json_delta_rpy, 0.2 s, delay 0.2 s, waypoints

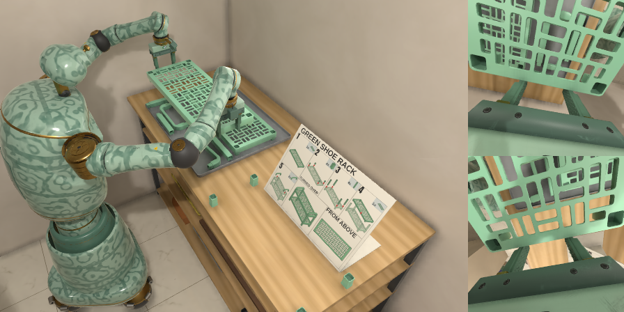R 591 -297 1019, 0 -1 -100, 100 0 0, 70. L 590 255 1022, 1 1 -100, -100 -1 -1, 70. Base. Camera 79 -1163 1825, 39 62 -68, 85 -53 -1

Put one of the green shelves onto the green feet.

{"right": {"position": {"x": -1.8, "y": 13.2, "z": 0.3}, "rotation": {"roll": 0.6, "pitch": -0.2, "yaw": 0.2}}, "left": {"position": {"x": -1.8, "y": -12.7, "z": 1.3}, "rotation": {"roll": -0.9, "pitch": -0.2, "yaw": 0.7}}, "base": {"forward": -0.1, "left": 0.0, "turn_left": 0.0}}
